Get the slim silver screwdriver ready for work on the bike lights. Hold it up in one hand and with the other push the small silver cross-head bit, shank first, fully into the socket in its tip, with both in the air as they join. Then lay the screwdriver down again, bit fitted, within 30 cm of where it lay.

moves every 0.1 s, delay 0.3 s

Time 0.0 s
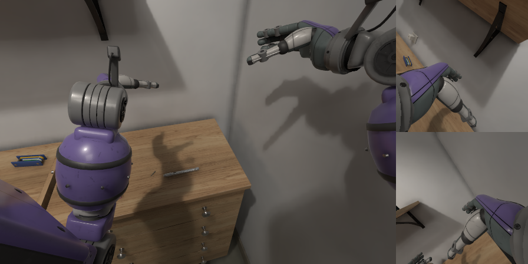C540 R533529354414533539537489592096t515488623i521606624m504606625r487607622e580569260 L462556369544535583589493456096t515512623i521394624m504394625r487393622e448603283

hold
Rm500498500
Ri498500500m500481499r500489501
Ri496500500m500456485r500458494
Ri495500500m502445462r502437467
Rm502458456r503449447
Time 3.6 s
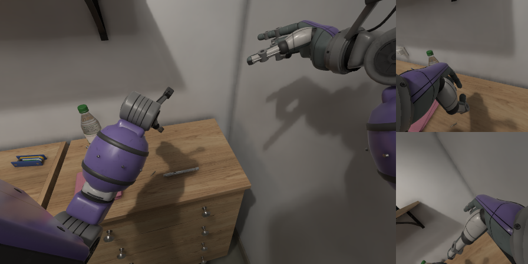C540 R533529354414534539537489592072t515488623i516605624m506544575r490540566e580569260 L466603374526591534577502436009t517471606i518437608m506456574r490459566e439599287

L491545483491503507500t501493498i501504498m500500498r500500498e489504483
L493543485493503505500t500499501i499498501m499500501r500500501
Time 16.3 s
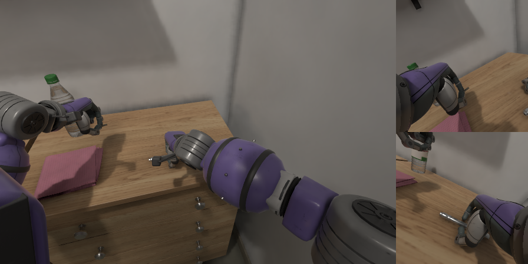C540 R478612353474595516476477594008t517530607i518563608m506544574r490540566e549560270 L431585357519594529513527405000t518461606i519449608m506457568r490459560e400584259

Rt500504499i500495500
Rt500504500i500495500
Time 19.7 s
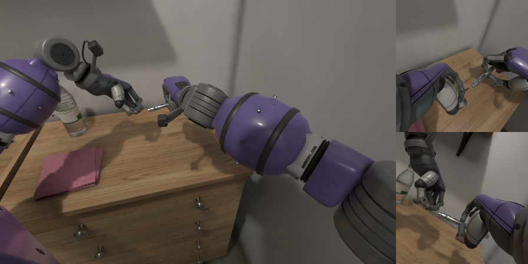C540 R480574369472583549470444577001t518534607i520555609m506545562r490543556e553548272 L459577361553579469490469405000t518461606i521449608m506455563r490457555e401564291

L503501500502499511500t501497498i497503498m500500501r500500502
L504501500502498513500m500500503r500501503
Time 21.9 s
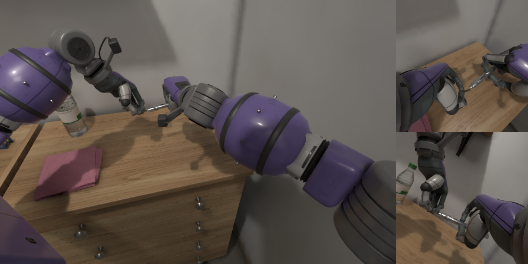C540 R480574369472583549470444577001t518534607i520555609m506545562r490543556e553548272 L461578361545582464500460408000t517461606i520449608m506456565r490458558e402558296

hold
hold
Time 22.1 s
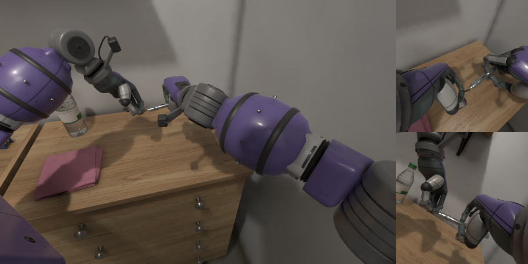C540 R480574369472583549470444577001t518534607i520555609m506545562r490543556e553548272 L461578361545582464500460408000t517461606i520449608m506456567r490458559e402558296

hold
hold
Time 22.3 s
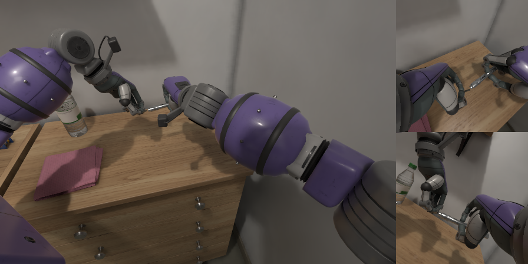C540 R480574369472583549470444577001t518534607i520555609m506545562r490543556e553548272 L461578361546582464500460409000t517461606i520449608m506456568r490458559e402558296

hold
hold
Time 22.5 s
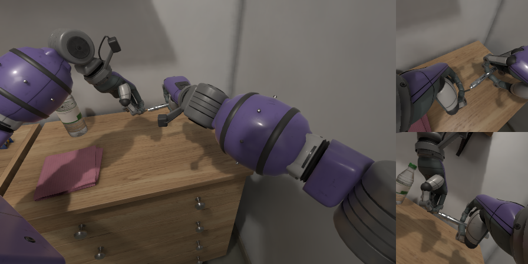C540 R480574369472583549470444577001t518534607i520555609m506545562r490543556e553548272 L461578361546582464500460408000t517461606i520449608m506456568r490458559e402558296

L499500500498496502500
L499501500496493504500
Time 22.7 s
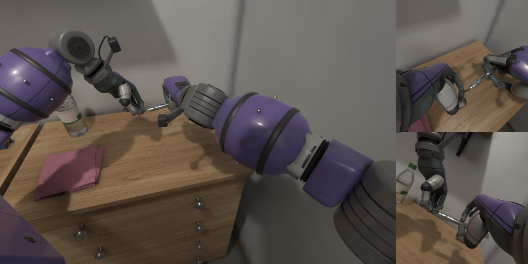C540 R480574369472583549470444577001t518534607i520555609m506545562r490543556e553548272 L461578361546582464500460408000t517461606i520449608m506456568r490458559e402558296

L499501500496492505500
L499500500496493505500
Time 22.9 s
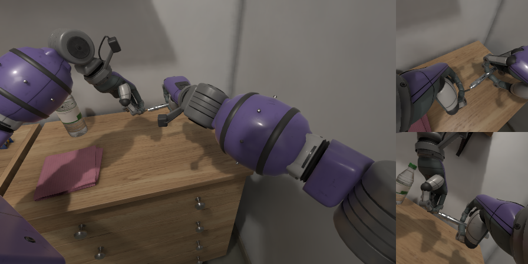C540 R480574369472583549470444577001t518534607i520555609m506545562r490543556e553548272 L461578361546582464501459409000t517461606i520449608m506456568r490458559e402558297

L500500500497495504500
hold
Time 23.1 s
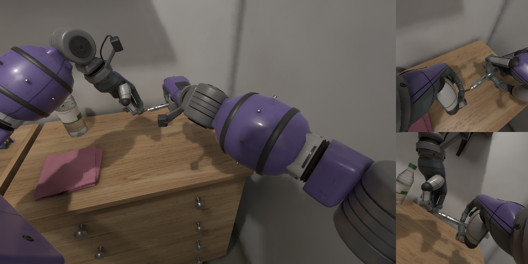C540 R480574369472583549470444577001t518534607i520555609m506545562r490543556e553548272 L460579361545582464508457410000t517461606i520449608m506456568r490458559e403557298

hold
Rt501508497
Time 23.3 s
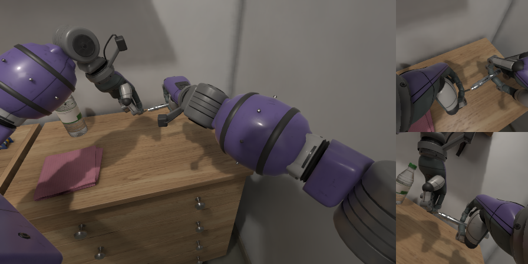C540 R480574369472583549470444577001t518534607i520555609m506545562r490543556e553548272 L460578361544583464514455412000t517461606i520449608m506456568r490458559e404556299

hold
hold
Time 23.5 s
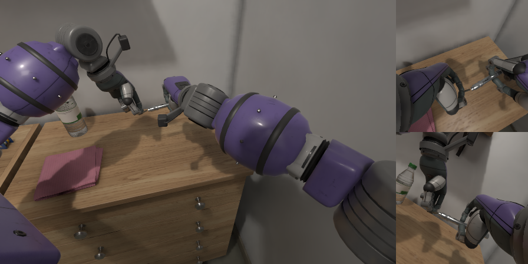C540 R480574369472583549470444577001t518534607i520555609m506545562r490543556e553548272 L460579361543583464515454412000t517461606i520449608m506456568r490458559e404556299

L501500500502500500500
L501499499503500500500
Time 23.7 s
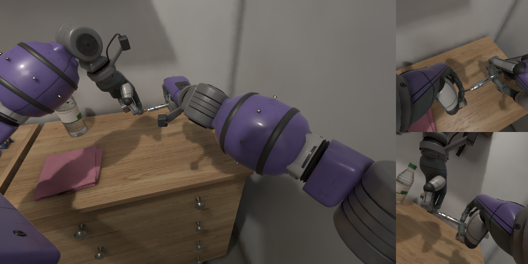C540 R480574369472583549470444577001t518534607i520555609m506545562r490543556e553548272 L460579361543583464515454412000t517461606i520449608m506456568r490458559e404556299

L501499499503500500500
L502499500
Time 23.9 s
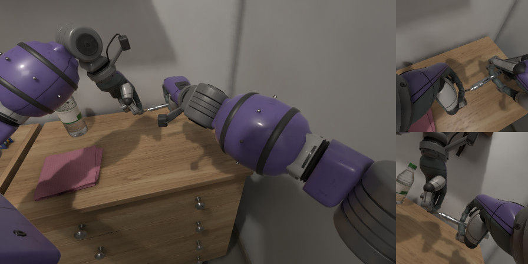C540 R480574369472583549470444577001t518534607i520555609m506545562r490543556e553548272 L460579361543583465515454412000t517461606i520449608m506456568r490458559e403556298

L502500501
hold
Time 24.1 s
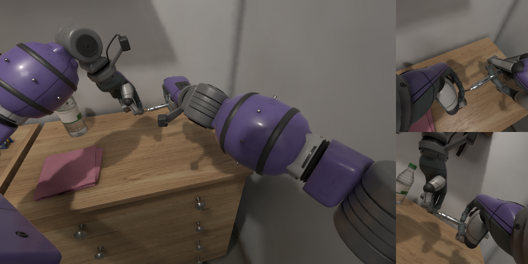C540 R480574369472583549470444577001t518534607i520555609m506545562r490543556e553548272 L461578361543584467515457411000t517461606i520449608m506456568r490458559e403556298

L501501501
R500499500501500500500 L501501501499499500500
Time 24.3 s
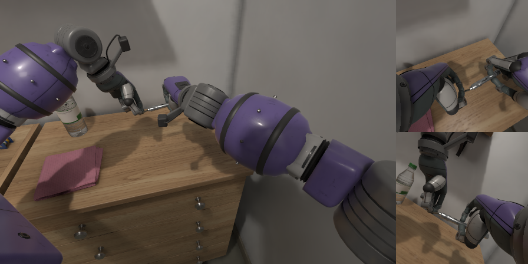C540 R480574369472583549470444577001t518534607i520555609m506545562r490543556e553548272 L461578361543584467515458411000t517461606i520449608m506456568r490458559e403556298

R499498500503498496500 L501500499499494502500
R498496501505497493500 L500499498499489504500
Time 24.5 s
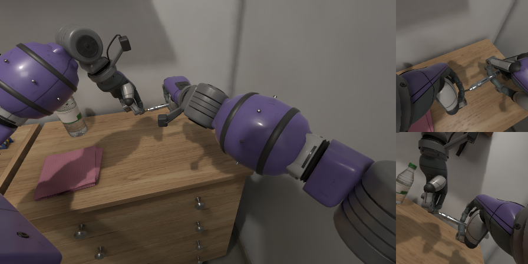C540 R480574369472583549470444577001t518534607i520555609m506545562r490543556e553548272 L461578361543584467515458411000t517461606i520449608m506456568r490458559e403557298

R497494501506496491500 L500498497498487505500
R497494501506496491500 L500498497497487505500
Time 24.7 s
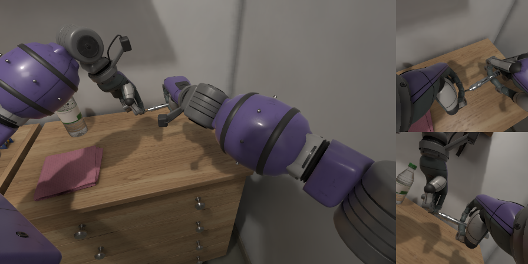C540 R480574369473582550470443577001t518534607i520555609m506545562r490543556e553548273 L461579362544584467517457411000t517461606i520449608m506456568r490458559e404557298

R497495500506496492500 L501499497493488503500
R497495500505496493500 L501499498492490502500e506495508
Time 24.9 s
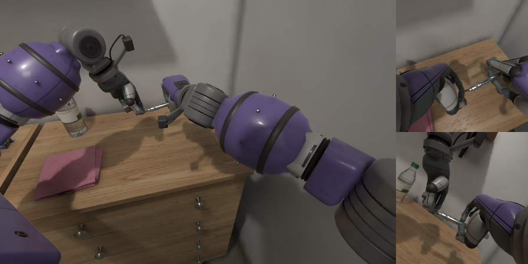C540 R480572369477582553464442573001t518534607i520555609m506545562r490543556e553546273 L461578361544585471526457414000t517461606i520449608m506456568r490458559e404556299

R498497500503497495500 L501499498499492503500e497489502
L500499498507494504500m500500501r500500501
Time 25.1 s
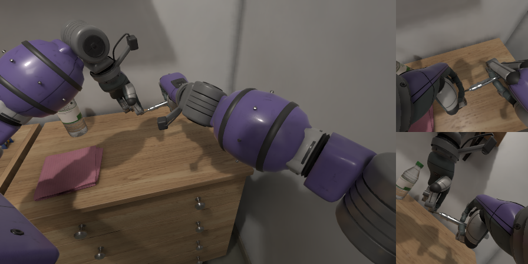C540 R480571370480581556458442569001t518534607i520555609m506545562r490543556e553545273 L461578361543586472536455418000t517461606i520449608m506456568r490458559e405556301

L500499499510495505500
L500500500509496504500
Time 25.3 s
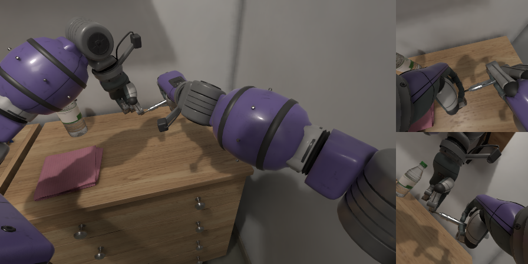C540 R479570370483579558453441566001t518534607i520555609m506545562r490543556e553543274 L462578360544585471542452423000t517461606i520449608m506456568r490458559e405554301

L500500500501500500500
L500500500493503497500
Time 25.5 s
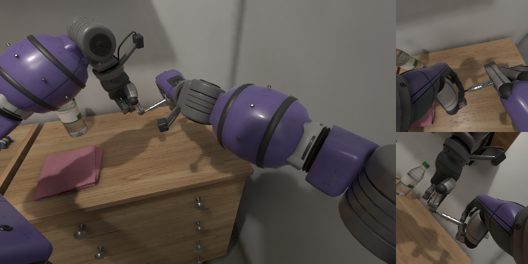C540 R479570370483579559452442565001t518534607i520555609m506545562r490543556e553543273 L462578360543588479547458422000t517461606i520449608m506456568r490458560e403552300

L500500501493503497500
hold
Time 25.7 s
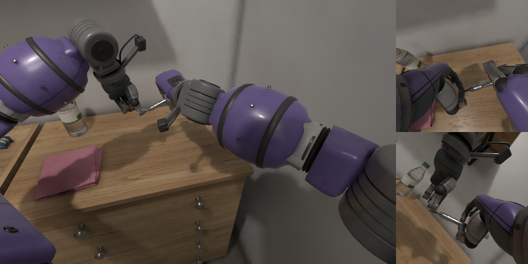C540 R479570370483579558452442566001t518534607i520555609m506545562r490543556e553543274 L462578360541590485550464421000t517461606i520449608m506456568r490458560e403552299

hold
hold
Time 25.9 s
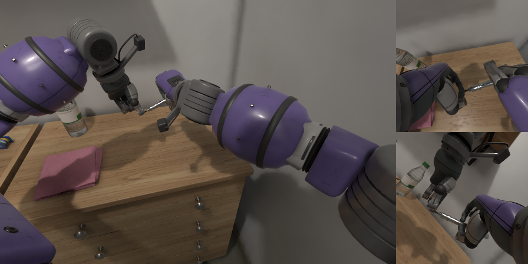C540 R479570370483579558452442566001t518534607i520555609m506545562r490543556e553543274 L462578360543588478547458423000t517461606i520449608m506456568r490458560e404553300

L501500500
L502500500500499501500
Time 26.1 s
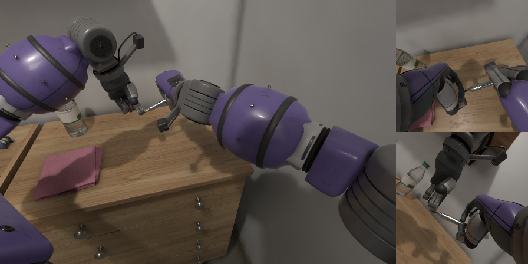C540 R479570370483579558452442566001t518534607i520555609m506545562r490543556e553543273 L462578360543587477546457423000t517461606i520449608m506456568r490458560e404553300

L503500501
L503499501
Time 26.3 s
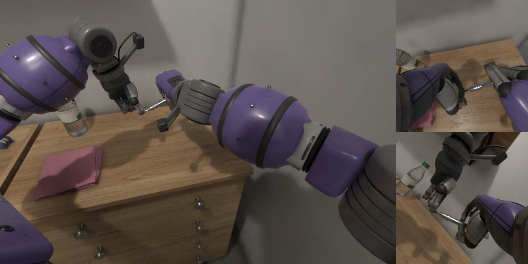C540 R479570370483579558452442566001t518534607i520555609m506545562r490543556e553543274 L462578360543587477546457423000t517461606i520449608m506456568r490458560e404553301

L503499501
L503499501
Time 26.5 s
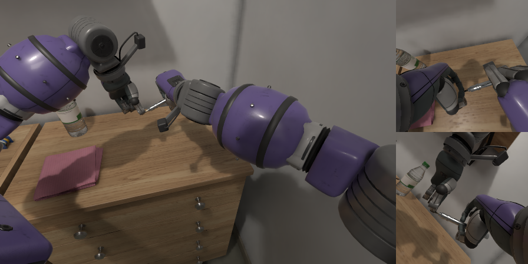C540 R479570370483579558452442566001t518534607i520555609m506545562r490543556e553543273 L462578360542588477547457423000t517461606i520449608m506456568r490458560e405553301

L503499501
L502499501
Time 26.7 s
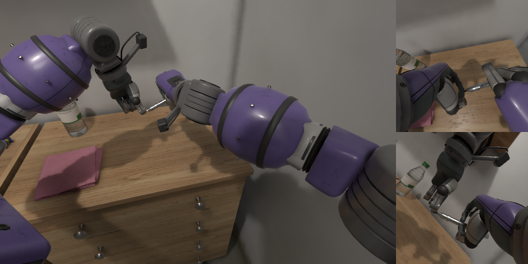C540 R479570370483579558452442566001t518534607i520555609m506545562r490543556e553543273 L463577360542588477547457423000t517461606i520449608m506456568r490458560e406553302

Rt502507497 L502499501
L502499501
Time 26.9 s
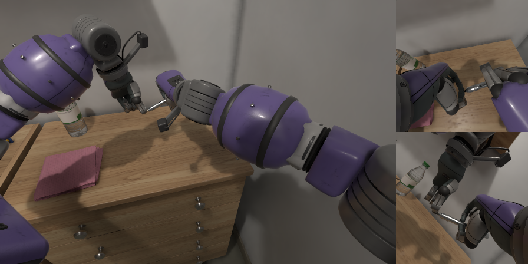C540 R479570370483579558452442566001t518534607i520555609m506545562r490543556e553543273 L464577361542588477547457423000t517461606i520449608m506456568r490458560e406554302

Rt502508496i500490493 L502499501
Rt502510495i501488492 L503499501r500501501
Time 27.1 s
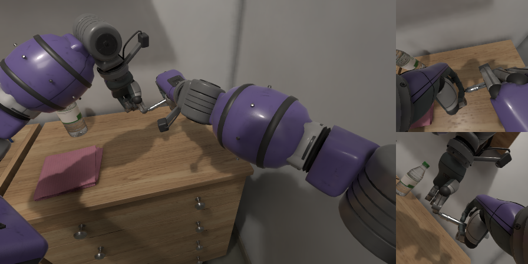C540 R479570370483579558452442566001t518534607i520555609m506545562r490543556e553543273 L464577361542588477547457423000t517461606i520449608m506456568r490458560e407554303

Rt503512494i503487491 L503499501m500500501
Rt503514493i503486490 L503499501
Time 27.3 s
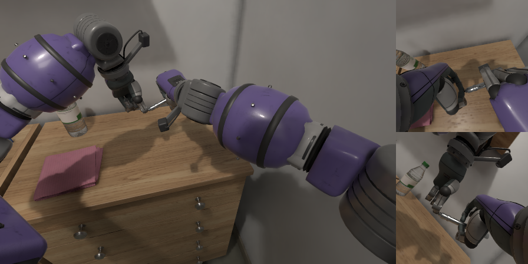C540 R479570370483579558452442566001t518534607i519555608m506545562r490543556e553543273 L464577361542588477547457423000t517461606i520449608m506456568r490458560e407554303

Rt503516492i504485489 L503499501r500500501
R500500500t503517491i504483488 L500500500
